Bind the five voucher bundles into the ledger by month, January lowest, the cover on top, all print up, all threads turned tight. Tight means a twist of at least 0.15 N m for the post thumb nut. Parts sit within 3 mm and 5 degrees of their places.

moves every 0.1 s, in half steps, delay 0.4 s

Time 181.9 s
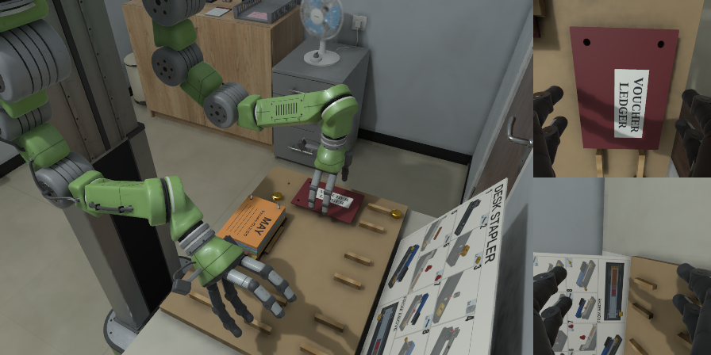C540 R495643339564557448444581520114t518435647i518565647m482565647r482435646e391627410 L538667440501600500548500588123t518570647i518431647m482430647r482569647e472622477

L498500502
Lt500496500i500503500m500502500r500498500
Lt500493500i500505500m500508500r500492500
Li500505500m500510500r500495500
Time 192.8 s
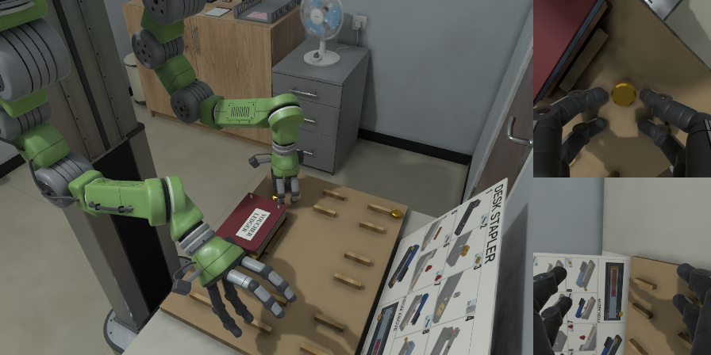C540 R495643339564557448444581520114t518435647i518565647m482565647r482435646e391627410 L509675447500600500483500599034t518525646i518475646m482475646r482526646e447627491

Lt500496500i500504500m500504500r500495500
Lt500496500i500504500m500504500r500495500
Lt500496500i500504500m500504500r500497500
Lt500496500i500504500m500504500
Lt500499499i500502499m500502499r500498499
Lt500496498i500508497m500506498r500494497
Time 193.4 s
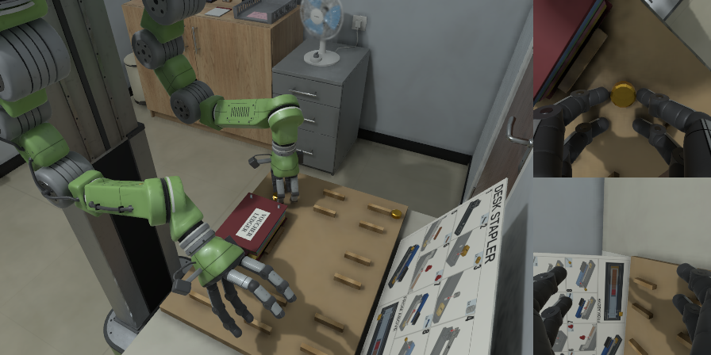C540 R495643339564557448444581520114t518435647i518565647m482565647r482435646e391627410 L509675447501600500483500599027t518521646i518479646m482478646r482519646e447627491

Lt500492497i500513496m500510496r500489496
Lt500491497i500513496m500510496r500490496
L500494500t500490497r500492497
L498488500i500512496m500504499r500496499
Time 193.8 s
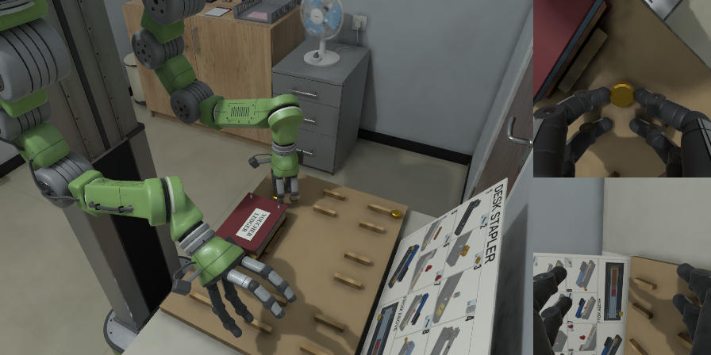C540 R495643339564557448444581520114t518435647i518565647m482565647r482435646e391627410 L509675447501600500483500599023t518519647i518480647m482482646r482516646e447627491

L498476502
L498464502i500513496
L500460500
L498468500
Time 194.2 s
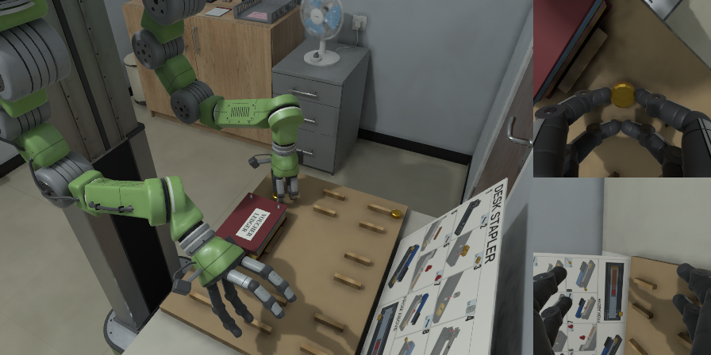C540 R495643339564557448444581520114t518435647i518565647m482565647r482435646e391627410 L509675447501600500483500599021t518518646i518482646m482492642r482506642e447627491

L498482502
hold
L500498502
hold
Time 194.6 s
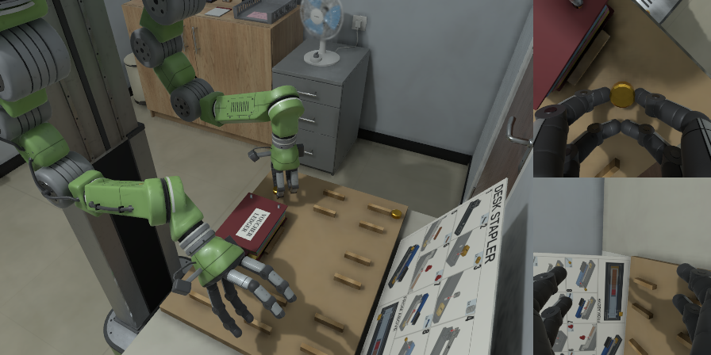C540 R495643339564557448444581520114t518435647i518565647m482565647r482435646e391627410 L509668447501600500483500599020t518518646i518482646m482492643r482506643e448625491

hold
L496496497500494500500
L497494495500484500500
L496490489500470500500
L494486485500456500500
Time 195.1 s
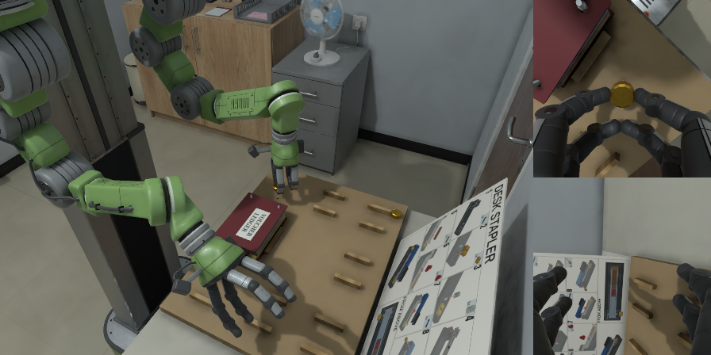C540 R495643339564557448444581520114t518435647i518565647m482565647r482435646e391627410 L509666447501600500483500599020t518518646i518482646m482492643r482506643e448624491

Re500502500 L491480478500440500500e510492491
L490476472500426502500
L489472468500418502500
L491472468500416500500
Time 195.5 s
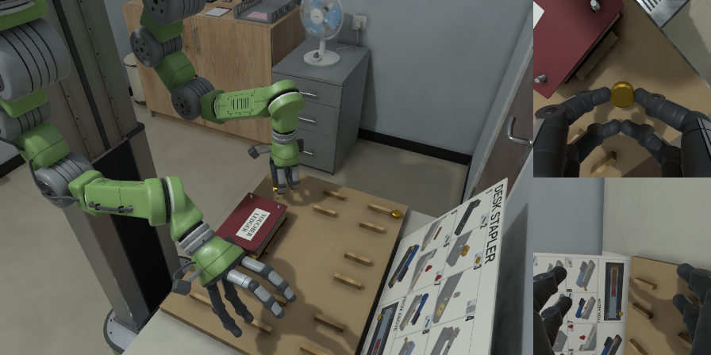C540 R495643339564557448444581520114t518435647i518565647m482565647r482435646e391627410 L509665446501600500473500596020t518518646i518482646m482492643r482506643e449624490

L491472470498418500500
L490474472498420500500
L492478476500432500500
L491482480500444500500
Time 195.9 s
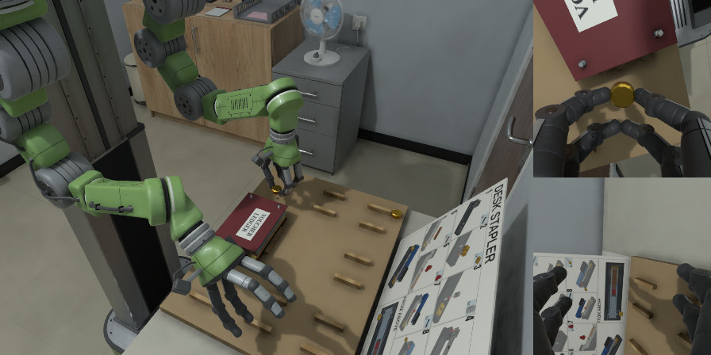C540 R495643339564557448444581520114t518435647i518565647m482565647r482435646e391627410 L507661441500600501431499572020t518518646i518482646m482492643r482506643e451623488

L494488487500462500500
L495492493498478500500
L498496498498490500500
L498498502
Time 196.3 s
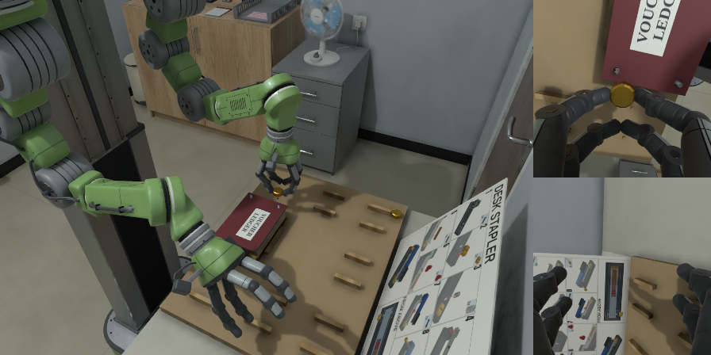C540 R495644339564557448444581520114t518435647i518565647m482565647r482435646e391627410 L506656435500600500403500525020t518518646i518482646m482492643r482506643e454621484

Le495478503
L498498502500500500500
Le498476502
hold
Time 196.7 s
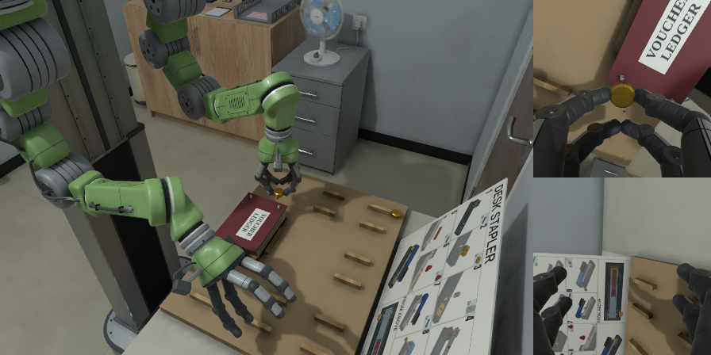C540 R495644339564557448444581520114t518435647i518565647m482565647r482435646e391627410 L505654433500600500400500506020t518518646i518482646m482492643r482506643e454620484

L498500502
L498508498
L499518494
L499526492502500500500
L499528494
L496522497
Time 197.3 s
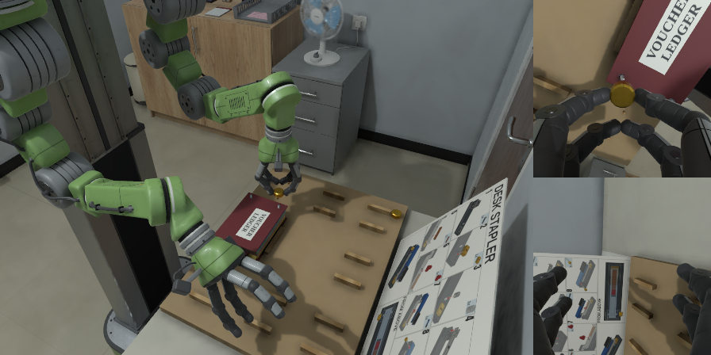C540 R495644339564557448444581520114t518435647i518565647m482565647r482435646e391627410 L505654433500600500400500505020t518518646i518482646m482492643r482506643e454620484

L498514500
L498508502
L498506502
L498504502
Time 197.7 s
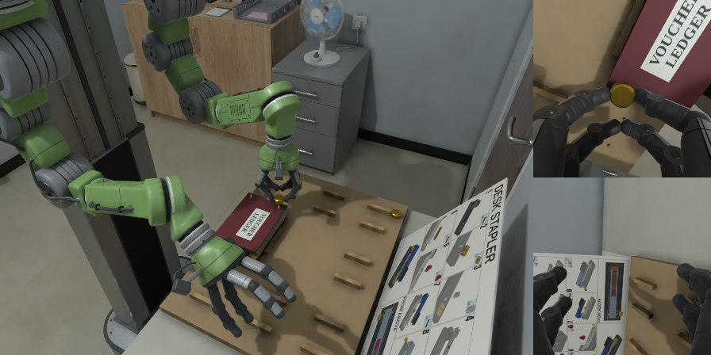C540 R495644339564557448444581520114t518435647i518565647m482565647r482435646e391627410 L505659431499600501400499505020t518518646i518482646m482492643r482506643e455623483

L500504500498508500500
L506502499500548500500
L512500498500592500500
L517500495500618500500
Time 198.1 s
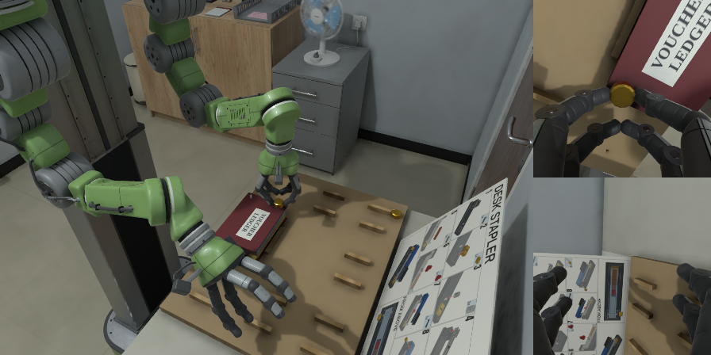C540 R495643339564557448444581520114t518435647i518565647m482565647r482435646e391627410 L505662431499600501400499505020t518518646i518482646m482492643r482506643e455625483

L516500490500622500500
L512500488500622500500
L509500485500624500500
L505500483500624500500
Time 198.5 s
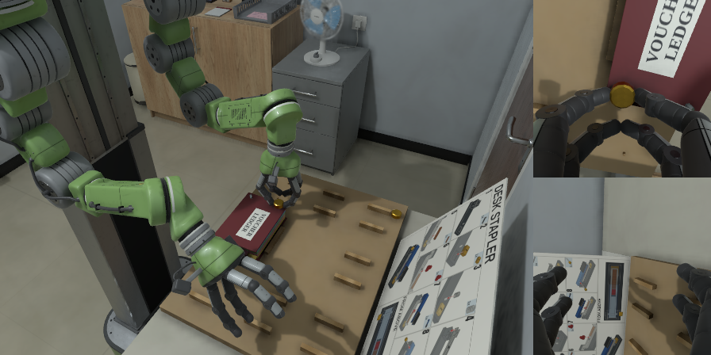C540 R495643339564557448444581520114t518435647i518565647m482565647r482435646e391627410 L506662431500600501407499536020t518518646i518482646m482492643r482506643e456624482

L501500482500622500500
L497500483498622500500
L493500483498622500500
L490500484500624500500
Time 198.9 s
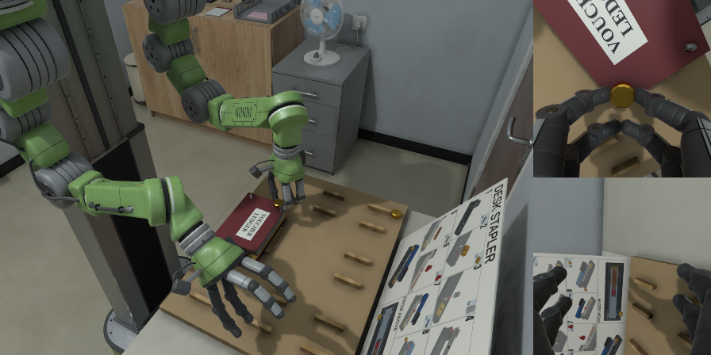C540 R495644339564557448444581520114t518435647i518565647m482565647r482435646e391627410 L509662428500600501467499594020t519518646i518482646m482492643r482506643e457620480

L486498488500622500500
L483498491500622500500
L481500493500624500500
L480500499500624500500
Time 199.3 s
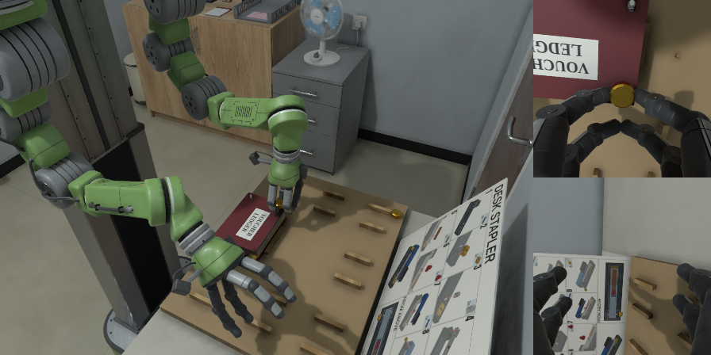C540 R495644339564557448444581520114t518435647i518565647m482565647r482435646e391627410 L509663424500600500550500586020t519518646i518482646m482492643r482506643e458617479

L479498503500622500500
L481498507500622502500t500492497i500514494e488496512
L482498511500624502500e488504512
L484498513500622500500e488506514
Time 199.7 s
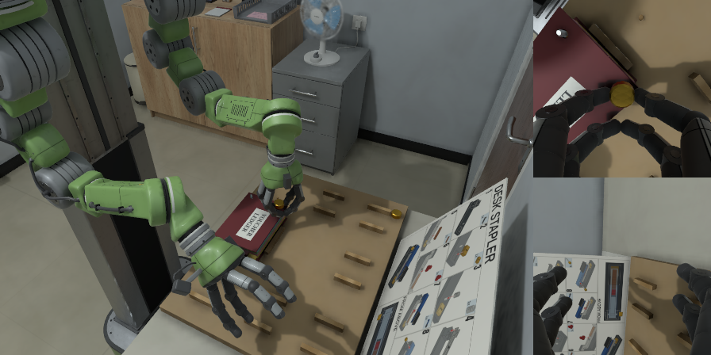C540 R495644339564557448444581520114t518435647i518565647m482565647r482435646e391627410 L506663421500600501598500517020t519517646i518482646m482492643r482506643e457613479

L487498516500622500500e488504514
L491498519500622502500e489504514
L494498521500622502500e489500514
L499498520500624500500e492500513
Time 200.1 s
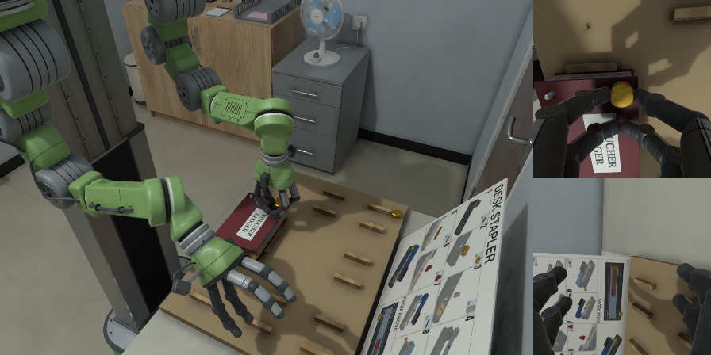C540 R495644339564557448444581520114t518435647i518565647m482565647r482435646e391628410 L502663422500600501577501436020t519517646i518482646m482492643r482506643e455612481

L503498521500624500500e494504511
Re498494502 L507498519500624500500e497504508
L508498515500616500500e499502504
L505498509500576500500
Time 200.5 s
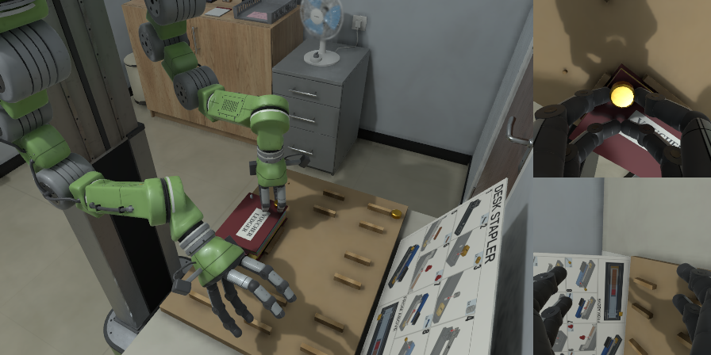C540 R495643339564557448444581520114t518435647i518565647m482565647r482435646e391628410 L500663426500600501503501400020t519518646i518482646m482492643r482506643e452613484

L501498504
L498498502
hold
Li501513495
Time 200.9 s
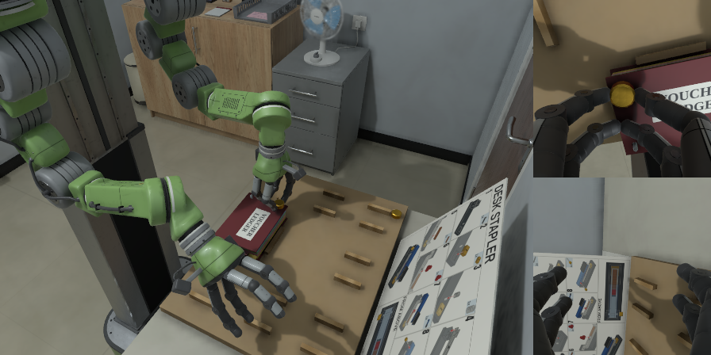C540 R495643339564557448444581520114t518435647i518565647m482565647r482435646e391627410 L502663430500600500426500432020t519518646i518482646m482492643r482506643e451613486

hold
Lt500496499i500507498m500501500r500499500
Lt500501500i500501500m500501500r500499500
Li500499500m500499500r500501500
Lt500502500i500499500m500498500r500502500
Lt500502500i500498500m500497500r500503500
Lt500503500i500498500m500497500r500503500
Lt500504500i500494500m500490502r500512502
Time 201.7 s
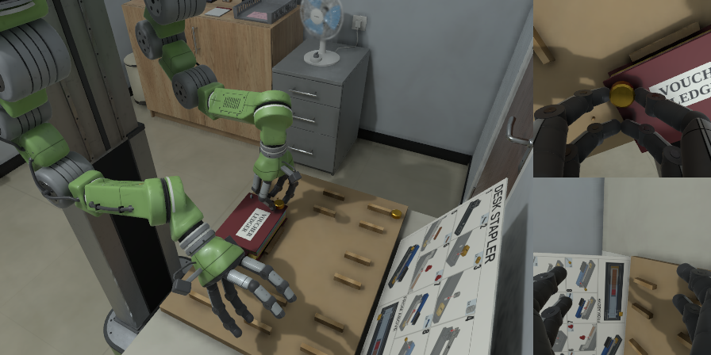C540 R495643339564557448444581520114t518435647i518565647m482565647r482435646e391627410 L502662430500600500418500443023t519519646i518480646m482492643r482506643e451613486

Li500496500m500489503r500513503
Li500498500m500489503r500512503
Lr500508502
Lm500496501
hold
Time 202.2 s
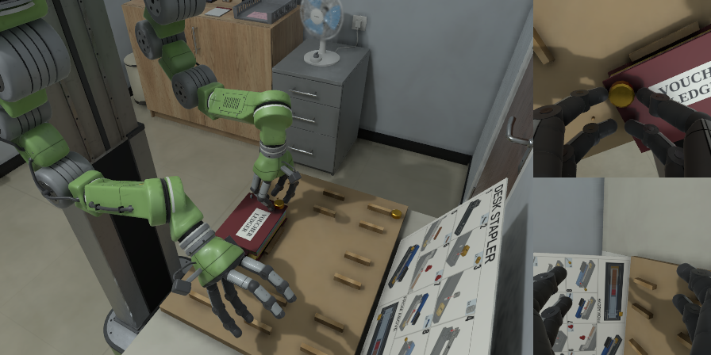C540 R495644339564557448444581520114t518435647i518565647m482565647r482435646e391627410 L502662430500600500418500443031t519523646i518476647m482485644r482513644e451613486

hold
L500498500m500499500r500501500
L502496498500492500500
L497494495500452500500
L489494490500406500500
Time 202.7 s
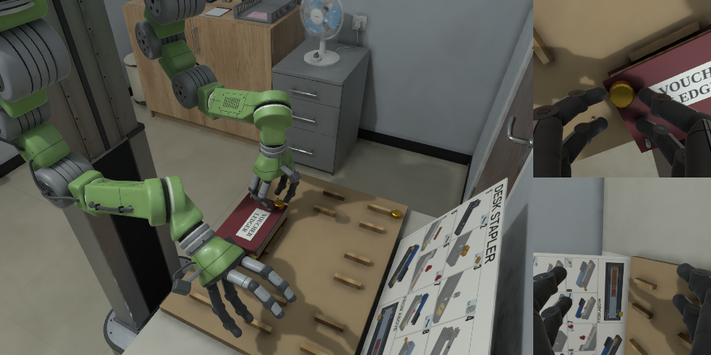C540 R495644339564557448444581520114t518435647i518565647m482565647r482435646e391627410 L502662430500600500418500443033t519524646i518475647m482477647r482524647e451613486

L488494486500380500500
L493496483500376498500
L497498483500374498500
L499498482500374500500
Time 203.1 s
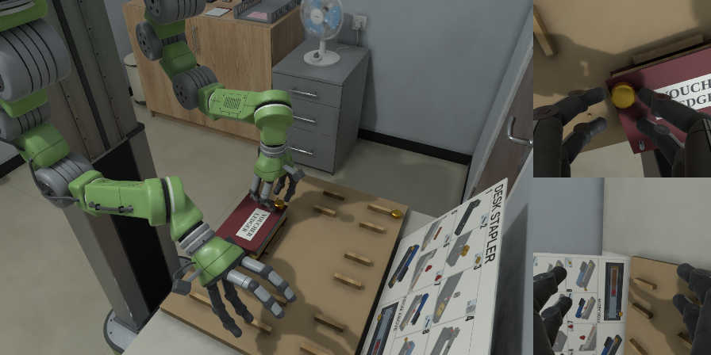C540 R495644339564557448444581520114t518435647i518565647m482565647r482435646e391627410 L502662429500600501432500426033t519524646i518475647m482476647r482524647e452613486

L505498483500374500500
L509498485500374500500e513512482
L512500488500374498500e512504486
L513498492500374498500e510498489
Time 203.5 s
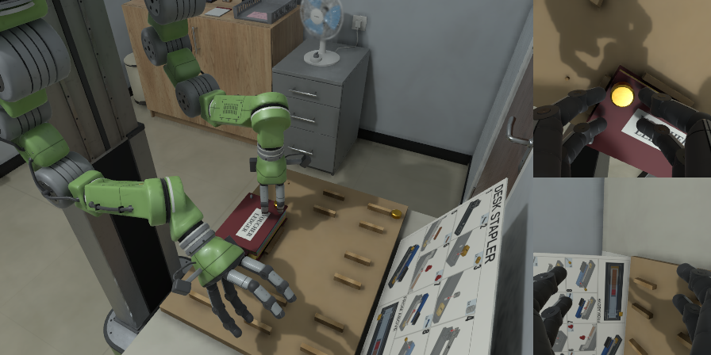C540 R495644339564557448444581520114t518435647i518565647m482565647r482435646e391627410 L501661425500600501513501401033t519524646i518475647m482476647r482524647e453618483

L515498496500374500500e512500492
L516498499498374500500e512500492
L518500503500374498500e509500495
L517498505500374498500e509498497
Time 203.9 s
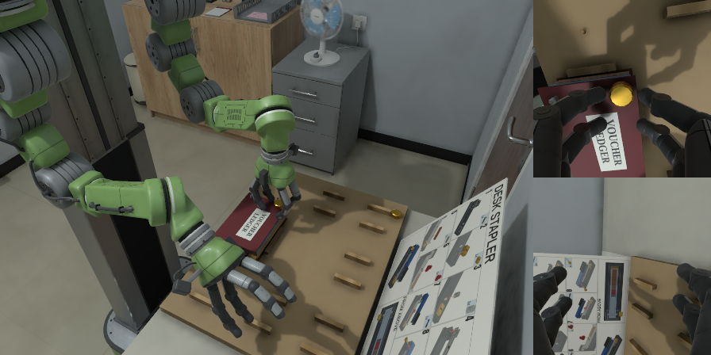C540 R495644339564557448444581520114t518435647i518565647m482565647r482435646e391627410 L503661422500600501585500448033t519524646i518475647m482476647r482524647e456620480

Re500498500 L514498511500374500500e507504497
L512500514500374500500e504502503
L509498518500374498500e501498508
L505498519500374498500e496498510
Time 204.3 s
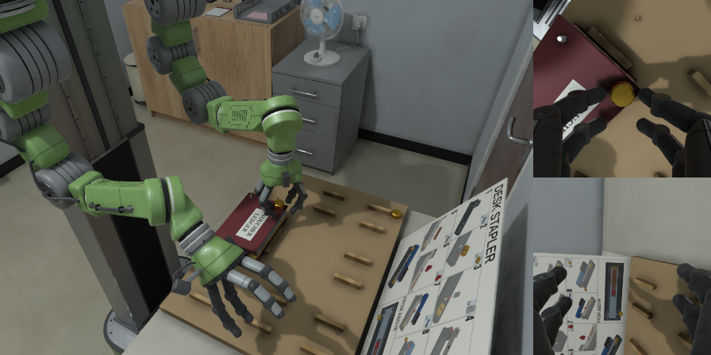C540 R495643339564557448444581520114t518435647i518565647m482565647r482435646e391627410 L506661422500600501594500533033t519524646i518475647m482476647r482524647e458620478

L503500521500374500500e496502512
L499500520500374500500e494502509
L495498517500374498500e492502511
L489498516500374498500e488502512
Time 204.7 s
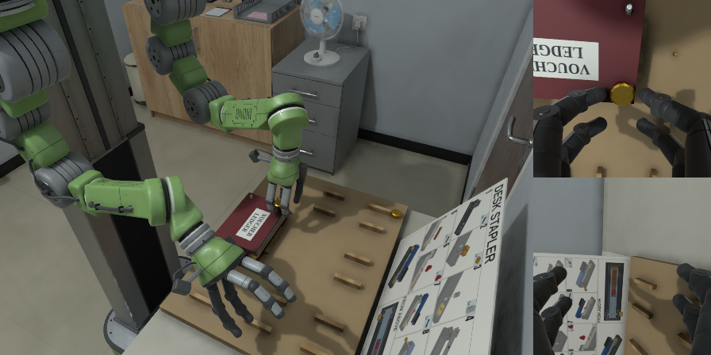C540 R495644339564557448444581520114t518435647i518565647m482565647r482435646e391627410 L509661425500600501533499594033t519524646i518475647m482476647r482524647e459620478

L485500516500374500500e488502514
L484500513500374500500e488506514
L480502509500374500500
L481504505500382498500t500498500i500503500m500503500r500497500
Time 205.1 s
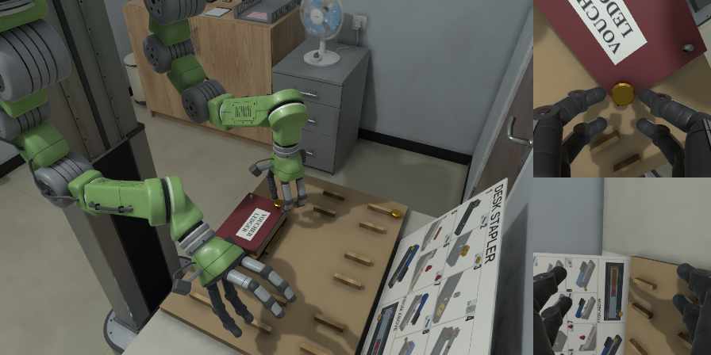C540 R495644339564557448444581520114t518435647i518565647m482565647r482435646e391627410 L509661428500600501448499585033t519524646i518475647m482476647r482524647e457621480

L488502502500422500500t500496500i500505500m500505500r500495500
Lt500496500i500505500
Lt500496500i500505500m500505500r500495500
Lt500498500i500505500m500505500r500495500
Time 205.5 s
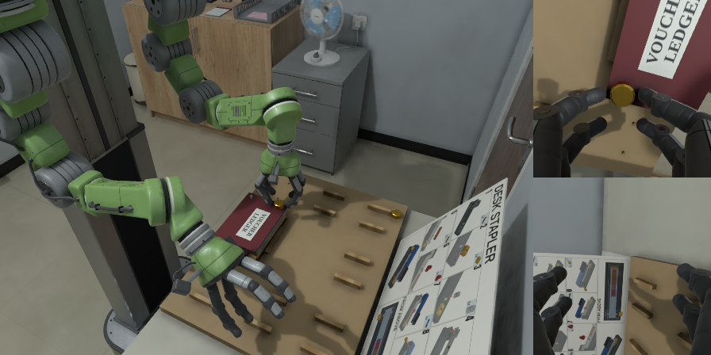C540 R495644339564557448444581520114t518435647i518565647m482565647r482435646e391627410 L505661430500600501401500514033t519524646i518475647m482476647r482524647e455622483

L498500502500500498500t500497499i500504499m500504499r500496499
Lt500494498i500509497m500508497r500492497
L498500502500500500500
L500498502500508500500t500492498i500511497m500507498r500493498
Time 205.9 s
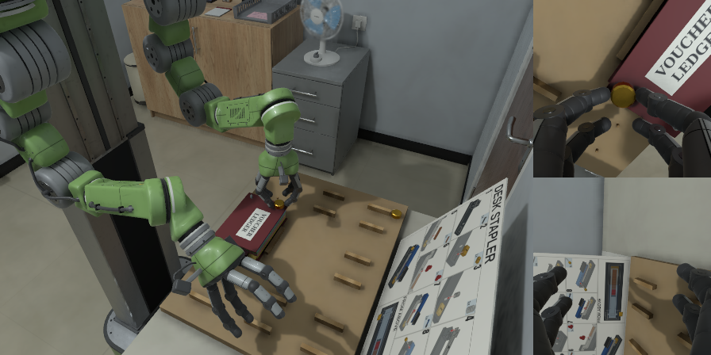C540 R495644339564557448444581520114t518435647i518565647m482565647r482435646e391627410 L505662430499600500400500490024t519520647i518480647m482481647r482519647e455624483

L506498501500548500500
L512498500500590500500i500511496m500503499r500497499
L515500496500614502500t499491497i500511496m500502499r500498499
L515500494500620500500i500513495m500503499r500497499
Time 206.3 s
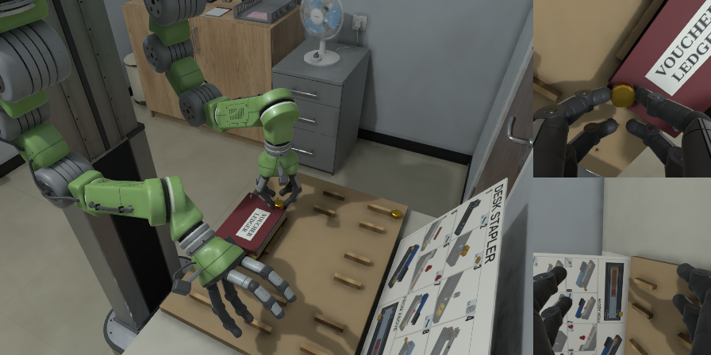C540 R495644339564557448444581520114t518435647i518565647m482565647r482435646e391627410 L505662430500600501400500491022t519519646i518482647m482489644r482511644e455625483

L514498490500620500500t499490497i500514495m500503499r500497499
Re500502500 L510498487500620500500e507472493
Re500504500 L509498485500620500500e505472493
L505498485498620500500t500490496
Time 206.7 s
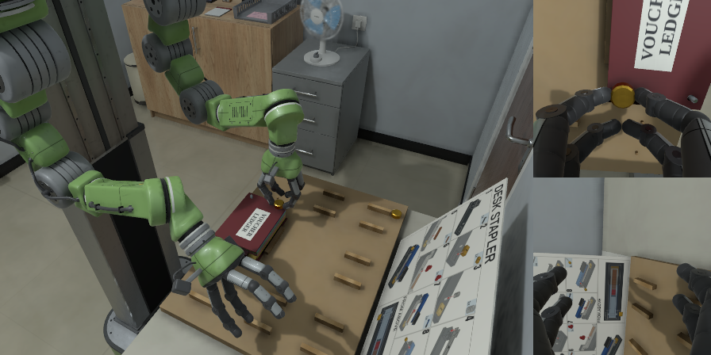C540 R495644339564557448444581520114t518435647i518565647m482565647r482435646e391627410 L507662430499600501414499551021t519519647i518482647m482492643r482508643e456622482

L501500484498620502500
L497498483500620502500i500513495
L492498485500620500500
L488498486498620500500
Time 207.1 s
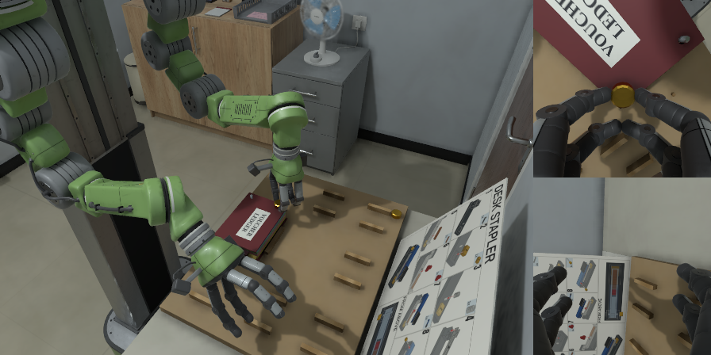C540 R495644339564557448444581520114t518435647i518565647m482565647r482435646e391627410 L509662427500600501481499598021t518519647i518482647m482493643r482507643e457617480

L486498489498620500500
L483498491500620500500
L481498495500620500500e493496503
Re500498500 L480498499500620500500e493508505
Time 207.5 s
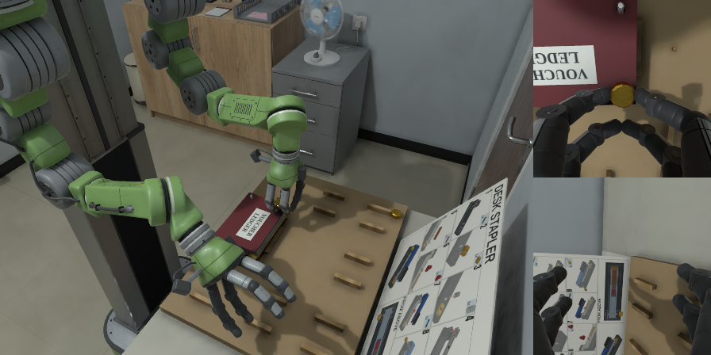C540 R495644339564557448444581520114t518435647i518565647m482565647r482435646e391627410 L508662423500600501561499579021t519518646i518482647m482493643r482507643e458613479

L481498503500620502500e490508509
L481498507500620502500e490504511
L482498511500620500500e490504513
L486498514500622500500e488504514
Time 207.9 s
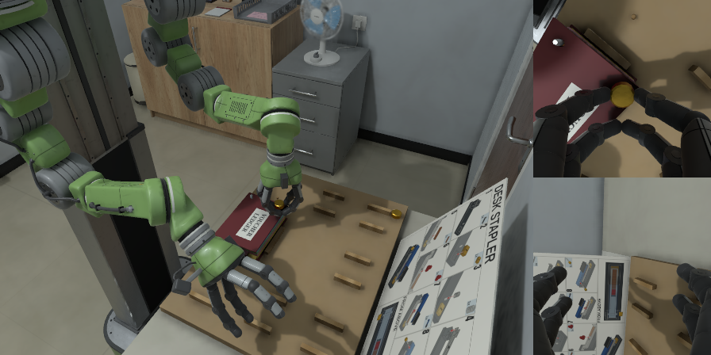C540 R495644339564557448444581520114t518435647i518565647m482565647r482435646e391628410 L505662422500600501600500507021t519518646i518482647m482493643r482507643e457611479

L489498516500620500500e490500513
L491498519500620500500e490502513
L495498519500620500500e492504511
L499498520500622500500e494502509
